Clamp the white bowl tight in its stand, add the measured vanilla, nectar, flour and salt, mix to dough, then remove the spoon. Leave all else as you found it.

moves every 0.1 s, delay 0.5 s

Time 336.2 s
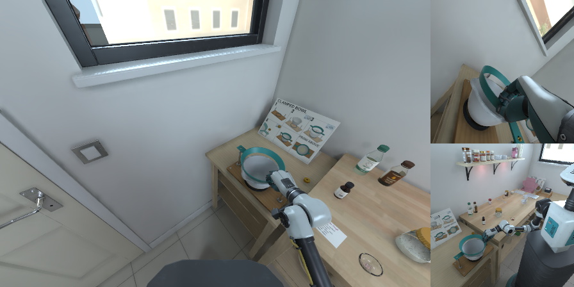C542 R558641345494584553474447581001t514537624i521554625m504553625r487551621l473550608e569634224 E500541

R497501501
R497501501499500499500
R497502501498500499500
R497502501
R498503501499500499500t500537481
R498504501499500499500
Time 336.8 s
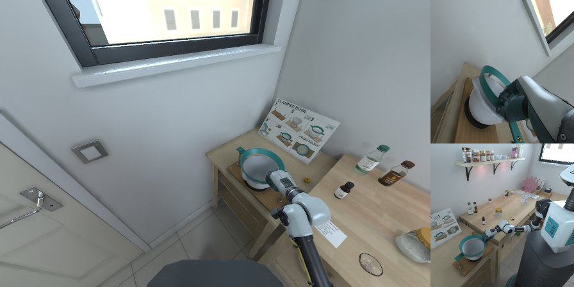C542 R558642345496586551471450582001t514537624i521554625m504553625r487551621l473550608e568634225 E500541

R498504501
R498504502499500500500
R498505502
R498504501499501500500
hold
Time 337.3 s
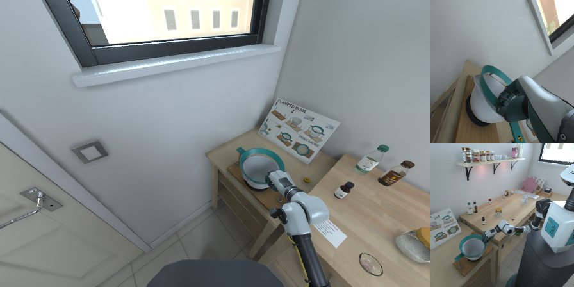C542 R558643345498587549470452583001t514537624i521554625m504552625r487551621l473550608e566635226 E500541

hold
R498500501
hold
hold
R499496501500499502500
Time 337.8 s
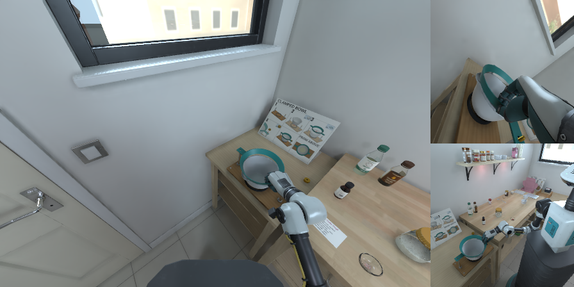C542 R558645345500588548471454584001t514537624i521554625m504552625r487551621l473550608e564636226 E500541

R500492501500499505500
R501488500500500507500t501537481i499475486r502494497
R501487500500500508500
R500489500500500507500
R500492500500500505500
Rr501495497
R498497500
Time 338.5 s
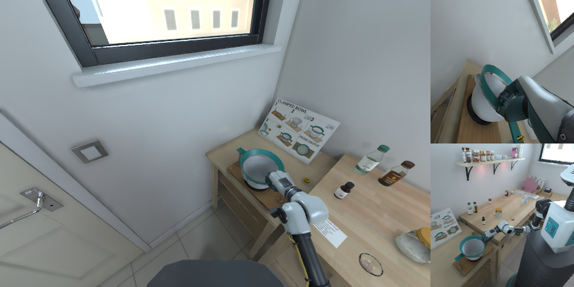C542 R558643345496588548472453584001t514537624i521554625m504552625r487551621l473550608e567635226 E500541

hold
hold
hold
R498499501500500499500t502537481r500495498
R498500501500501497500
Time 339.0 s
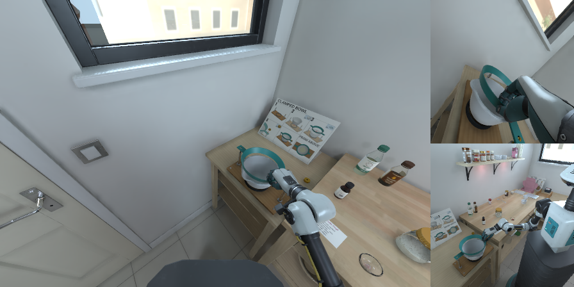C542 R559640345489587547476451584001t514537624i520554625m504553625r488551621l473550608e575632226 E500541

R497501501501502496500
R496502501501502496500
R497502501501501496500
R497502502501501496500
R497502502500501497500
R498502502499501498500
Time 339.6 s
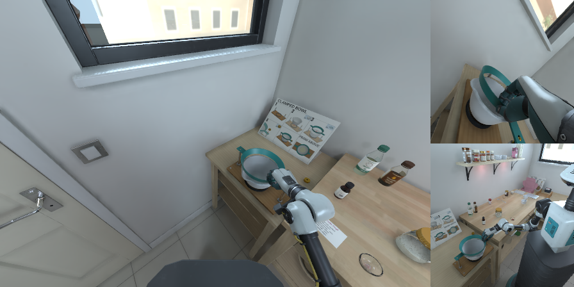C542 R559640345491588547476452584001t514537624i520554625m504553625r488552621l473550608e573633226 E500541

R498498501500500500500
hold
hold
hold
hold
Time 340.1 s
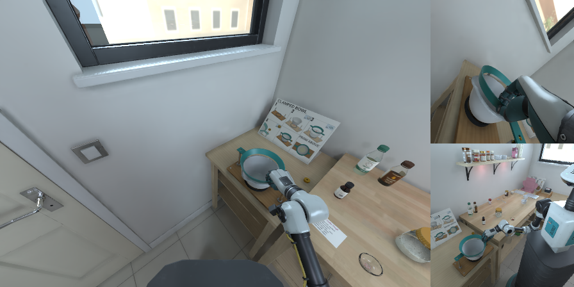C542 R558642346498588548475453585001t514537624i520554625m504553625r488552621l473550608e566635227 E500541

hold
R499497501503500502500
R499495499506500503500
R499495498506500504500
R499496498505500503500
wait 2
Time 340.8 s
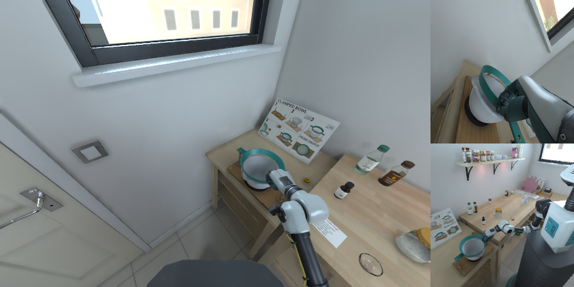C542 R558641345498588548475453585001t514537624i520554625m504553625r488552621l473550608e565635227 E500541

hold
hold
R498500500499499499500t503537481i500476487m501493496r501494497
R497501500498498498500
R497501500498498498500
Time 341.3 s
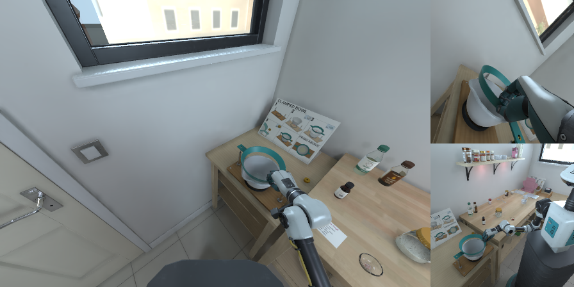C542 R558640345494584554478446581001t514537624i520554625m504553625r488552621l473550608e568634223 E500541

R497501500498499498500
R497501500498499498500
R497501500498499498500
R498501500499499498500
R498502501499499499500
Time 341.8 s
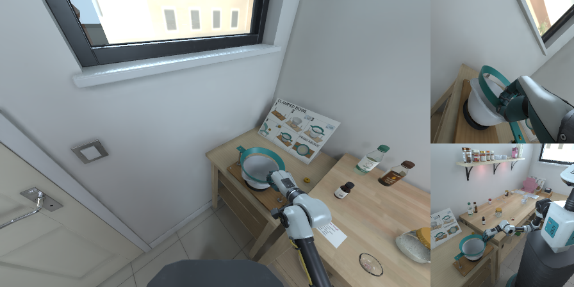C542 R558641345494585553475448581001t514537624i520554625m505553625r488552621l473550608e569634223 E500541

R498503501498500499500
R498503501t504537481m499494497l499500500
R498504501499501499500
R498504501
R498504501499501500500m501493496l501500500
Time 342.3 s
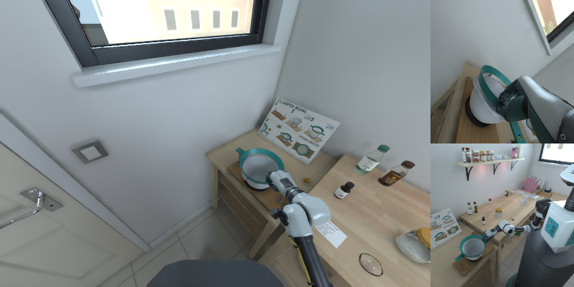C542 R558642344497586550472451582001t514538624i520554625m505553625r488552621l473550608e568634225 E500541

R498504502498500500500
R498504502
R498503501499501500500t505537480m500494497r501495498l499500500
R498502501
hold
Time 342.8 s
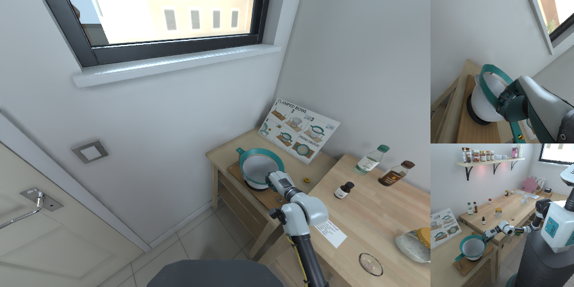C542 R558644345499587549472453583001t514537624i520554625m504553625r488552621l472550608e566635225 E500541

hold
hold
R499500501
R499499501498501501500
R499499502497501502500
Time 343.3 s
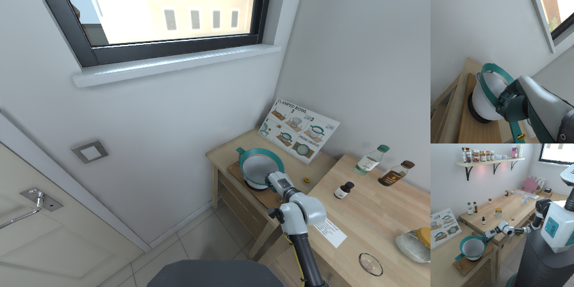C542 R558645345500588548472454584001t514537624i520554625m505553625r488552621l472550608e564636226 E500541

R499499502497500502500
R499499501497500502500
R499499501497500501500
R499499501497500501500
R499499501497500501500
R499499502496500502500
hold
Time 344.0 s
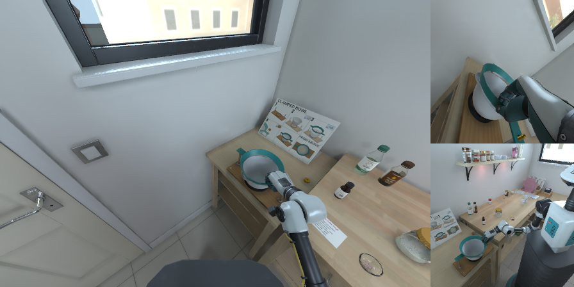C542 R558645345498589545473456586001t515537624i520554625m505553625r488552621l472550608e565635227 E500541

R499498501498500501500
hold
hold
hold
Rt502520493i500487495m500497499r500498499
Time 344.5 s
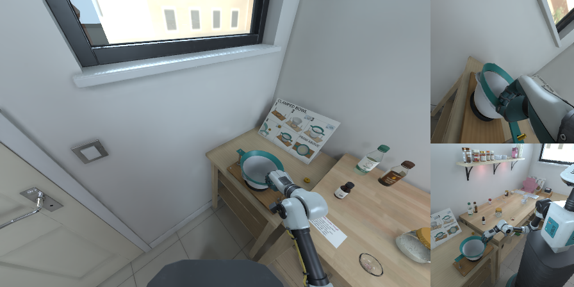C542 R559645345496592540474461588001t515538624i520554625m505553625r488552621l472550608e567635230 E500541

Rt500499500i500499500m500499500r500499500
Rt500498500i500502500m500502500r500502500l500502500
Rt500497500i500504500m500504500r500504500l500505500
Rt500492499i500512500m500511500r499515501l499513501
Rt500487499i500514500m500514500r500511500l499515501
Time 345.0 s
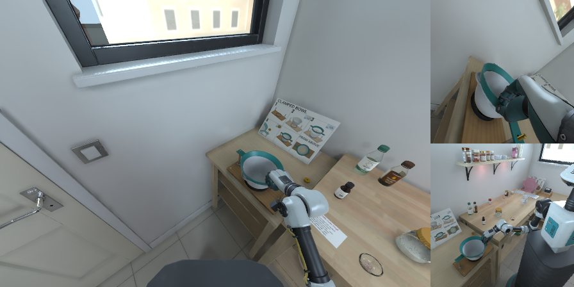C542 R559645345495592538475462589001t515537624i520554625m505553625r488552621l472550608e568635231 E500541

Rt500491499i501509500m499511500r500510500l500514501
Rt500496500r500506500l500509500
Rl501505500
Rt500501500
Rt500501500
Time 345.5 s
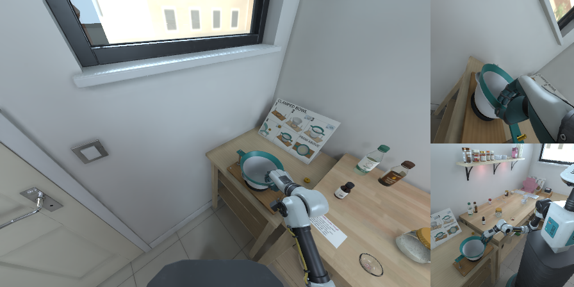C542 R559645345495592538475462589017t515530624i520563625m505561625r488562622l472560609e568635231 E500541

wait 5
R499495500
R499488498
R499480497
R499474496
R499472497
R499474498
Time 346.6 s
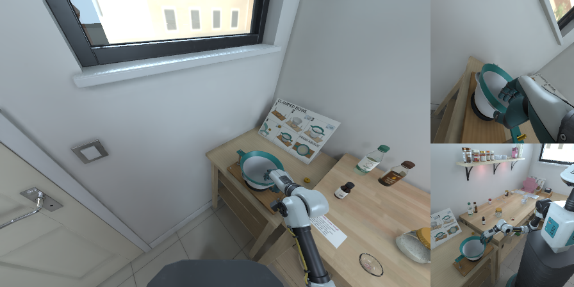C542 R559645345495592538475462589030t515524624i521569625m504569625r488570622l473572609e568635231 E500541

R499480499
R499486500
R498492500
R498496500
hold
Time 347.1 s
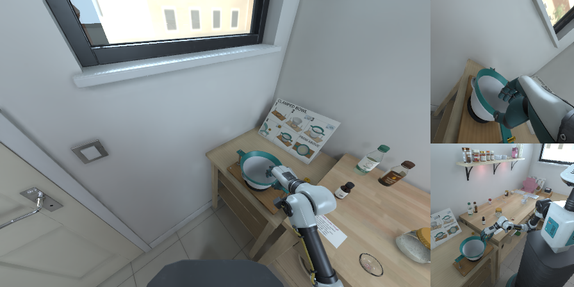C542 R559636344495592538475462589030t515524624i521569625m504569625r488570622l473572609e572633232 E500541

hold
Rt500499501i500502501m500499500
Rt500492502i499511502m500492496r500495498l500499500
Rt500479502i497524501m501481479r501479485l503486495
Rt500470499i495529498m502476461r502473467l506471480
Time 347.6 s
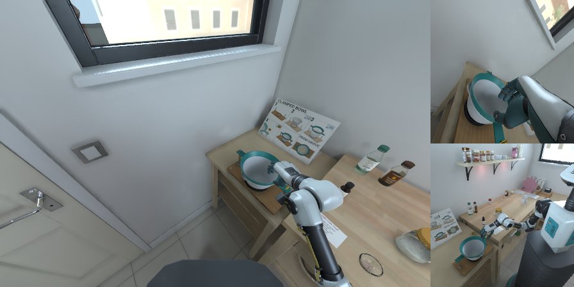C542 R559630343495592538475462589030t515524624i521569625m504569625r488570622l473572609e575632234 E500541

Rt500473497i495524496m501485459r502478454l506471463
Ri497513497m501495474r501493465l502484460
Rr500500481l501496476
Rm500500496
Rl501500498
R503497502499501500500t500516502i500489502r500500498l500501496
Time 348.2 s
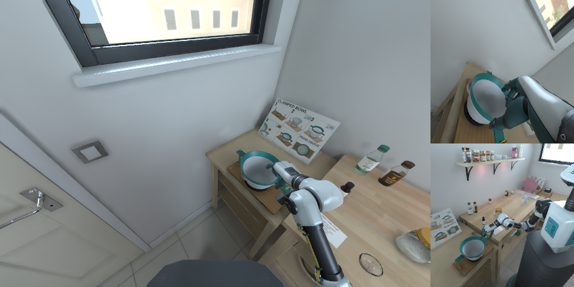C542 R559630343495592538475462589058t515498626i517597626m505545593r489543595l478547596e575632234 E500541

R511495505498503499500i500489502
R523495511496505499500t500513500i500488500
R534497516494508498500t500508499
R541503519493509498500t500510500i500497498
R544511519492510498500t500507500i500491499
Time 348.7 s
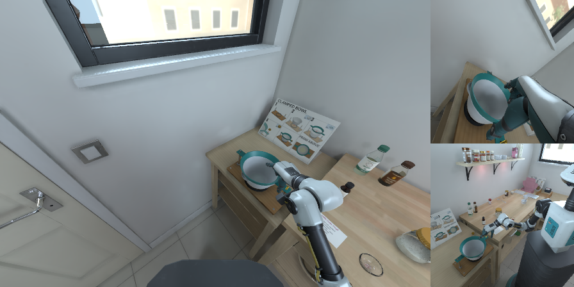C542 R559630343495592538475462589070t515489623i515605624m506544574r490540568l479538563e575632234 E500541

R544518519492510498500t500505500i500495500
R544521519493510498500t500503500i500495500
R543522519493510498500i500496500
R544522519493510497500t501515498i501483498m500500498r500500498l500500498
R543523519493510497500t500505500i500493500m500500499r500500499l500500499
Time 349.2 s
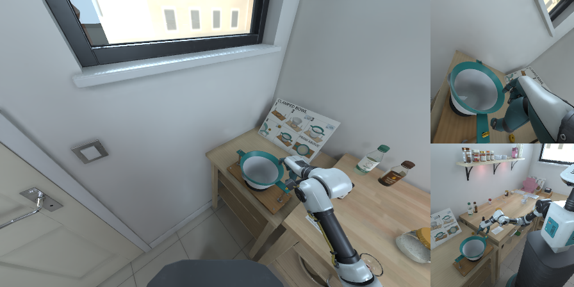C542 R575630350501595530485471594041t515510625i515589625m506543574r490540566l479539560e587626241 E500541

R543523518493510498500t500497500i500503500m500500501r500500501l501500500
R542525518493510498500
R541527517493509497500r500500501l500500501
R536530516493508497500
R531529514495507497500t500499500
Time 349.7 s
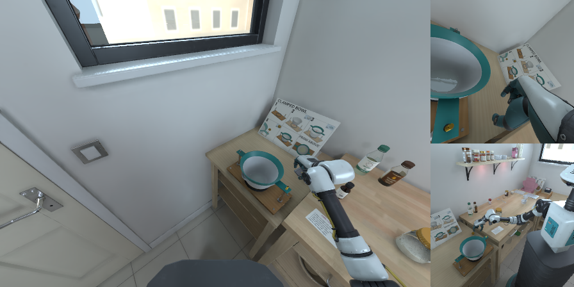C542 R598642360509598516501484599022t515521624i516573624m506544573r490540565l478539559e591622251 E500541

R524526511496506498500
R519522507497505498500
R513516505498503499500
R507510503499502499500
R503504501
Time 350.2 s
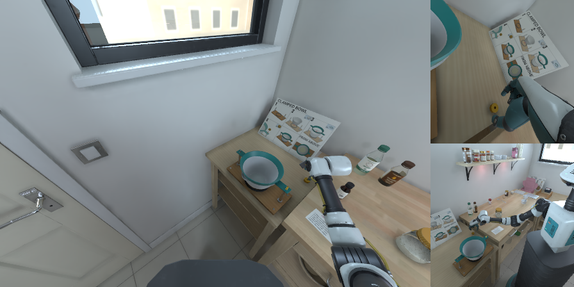C542 R619656368512599501517497599031t515515624i515579625m506544575r490540566l478539560e586619266 E500541

hold
hold
hold
hold
hold
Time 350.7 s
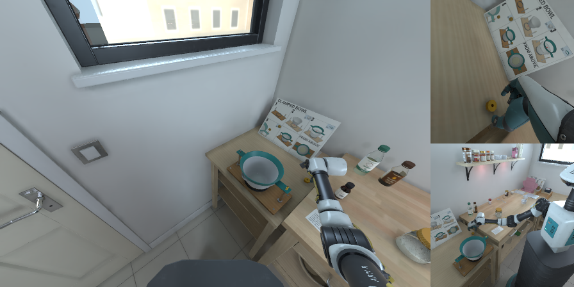C542 R627666371514599496523501597032t515514624i515579625m506544575r490540566l478539560e582616277 E500541

hold
hold
R500498498
R500497497
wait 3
R499507500t500503500i500498500
R500516500t501510499i501491499m500500498r500500498l501500498
R500522500t500504500i500496500m500500499r500500499l501500500
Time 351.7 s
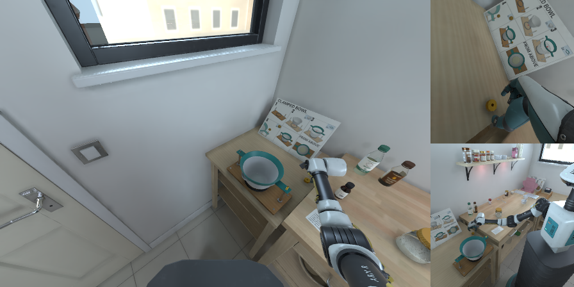C542 R627666371514599496523501597032t515514624i515579625m506544575r490540566l478539560e582616277 E500541

R500520500t500498500i499501500m501500500r500500501
R499515499i499504501m500500501r500500501l500500501
R499509499
R499503499
hold
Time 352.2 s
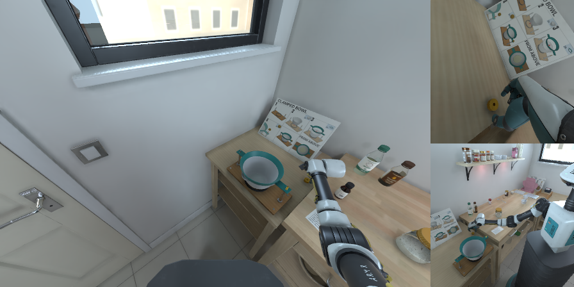C542 R628670371514599496523501597027t515518624i516576625m506544574r490540566l479539559e581616278 E500541

hold
Rt500512500i500488500
hold
Rt500512500i501487500
Rt500502500i501497499
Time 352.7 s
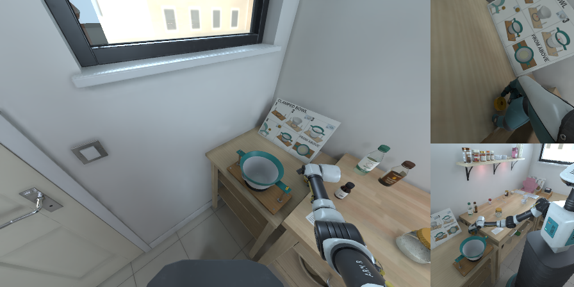C542 R628677372514599496523501597029t515516624i515577625m506543574r490540566l479539560e579615280 E500541

Rt500503499i501492498m500500499r500500499l500500499
Rt501510497i502486496m500500497r500500497l500500497
Rt501515496i502482495l501500497
Rm500500497r500500497
Rt501516495i502482495m500500497r500500497l501501497
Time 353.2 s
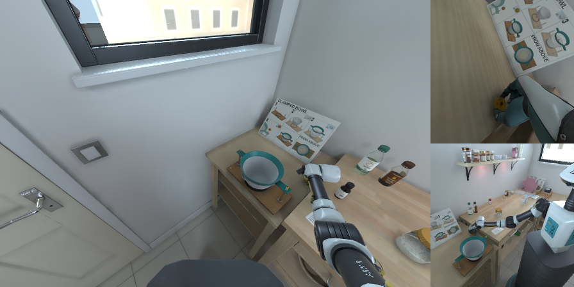C542 R628677372514599496523500597015t515526624i515570626m506543574r490540566l479539560e579615280 E500541

Rm500500497
Rm500500497r500500497l500500498
Ri503482495m500500497r500501497l500500498
hold
Rm500500497r500501498l500501498
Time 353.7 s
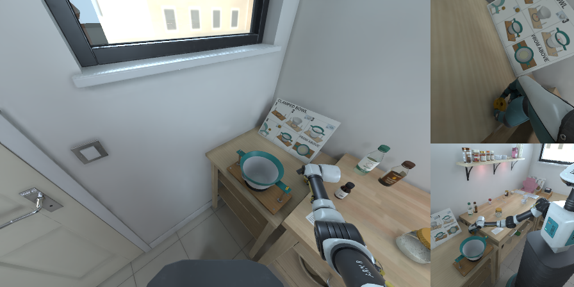C542 R628677372514599496523500597014t515527624i515567625m506544571r490540563l479539557e579615280 E500541

hold
hold
R499489499m500501498r500501499l500501499
R498478498
R495461498501498500500
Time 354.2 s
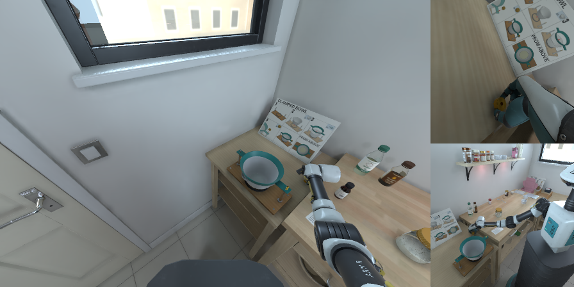C542 R628677372514599496523500597013t515527624i515567625m506544566r490541559l479540553e579615280 E500541

R489452494503495500500t501511498i502488497r499501499
R481449490504490500500t501513497i502486496
R471452485504487501500t501515497i502484496
R463457482503485501500t501517495i502483495
R459461480502484500500i503483495
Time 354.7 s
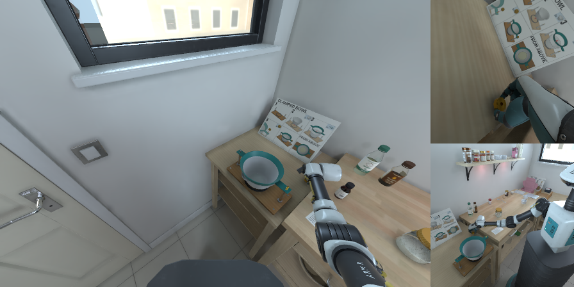C542 R628674371514599496523501597014t515527624i515567625m506545563r490542557l478542551e580615279 E500541

R457466477500484500500
R455470474499484500500
R454474472498484500500
R455477471497484500500
R458480471497484500500
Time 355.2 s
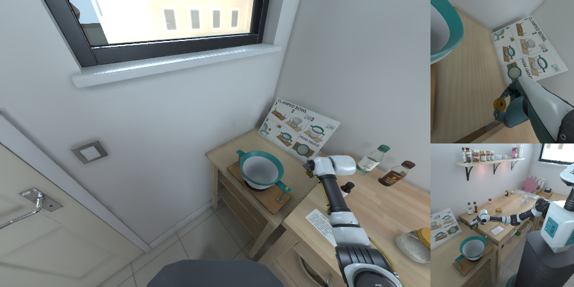C542 R617651366514599504506495600014t515527624i515567625m506545562r490542556l478542551e589618264 E500541

R462484473497486500500
R468488477498489500500
R475490482498491500500
R482493488498494500500
R489495493499496500500
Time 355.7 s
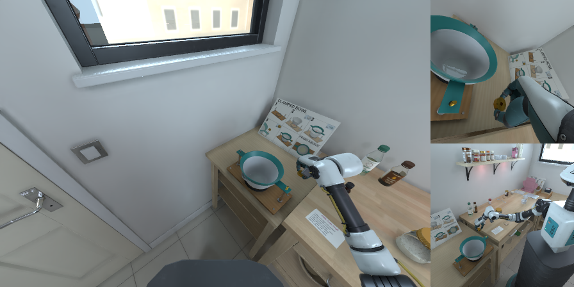C542 R595637353514599507479496598014t515527624i515567625m506545562r490542556l478542551e596617252 E500541

R494497497
R497498499
hold
hold
hold
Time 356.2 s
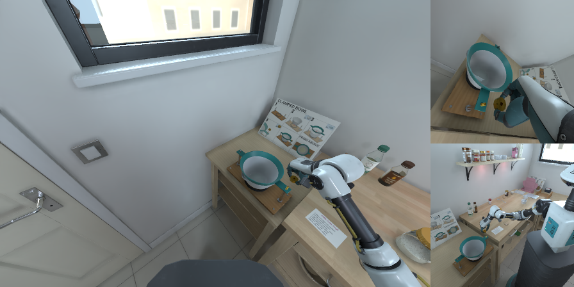C542 R581632342514599506461500592014t515527624i515567625m506545562r490542556l478542551e599615246 E500541

hold
hold
R498499501
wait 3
R497504499
R494510497
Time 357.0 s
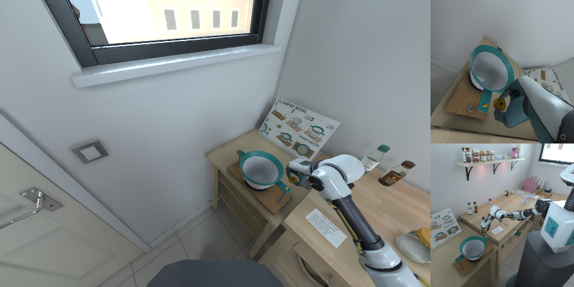C542 R580632341514599506460500591014t515527624i515567625m506545562r490542556l478542551e600615246 E500541

R494514497
R495514497
R497511498
R498507499
hold
hold
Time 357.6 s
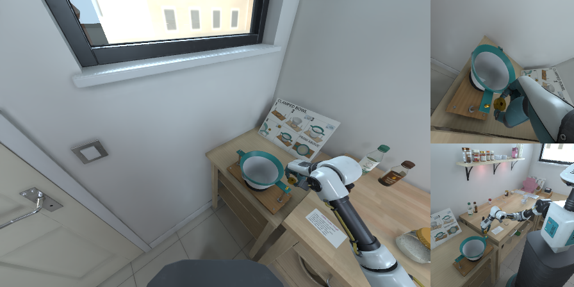C542 R579634341513599506460500592014t515527624i515567625m506545562r490542556l478542551e597617245 E500541

hold
hold
R498500501
R499501501
R499502500
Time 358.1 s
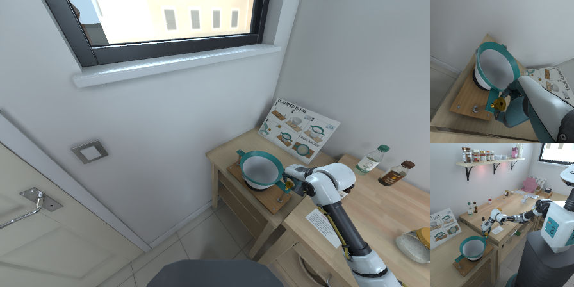C542 R578639340514599506460500591014t515527624i515567625m506545562r490542556l478542551e594621243 E500541

R499502500
R498503500
R498502500t502516496
R499503499
R499502500
R499502500
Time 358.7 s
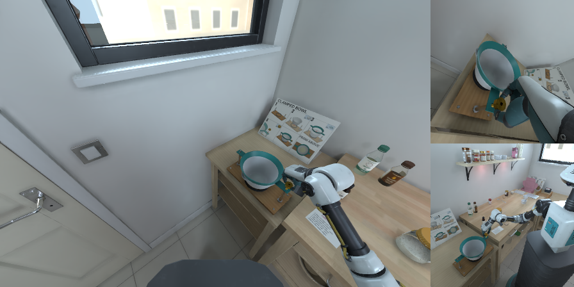C542 R578640340514599506460500592014t515527624i515567625m506545562r490542556l478542551e593621243 E500541

R498502499
R498502499
R498502499
R498503500
R498502500
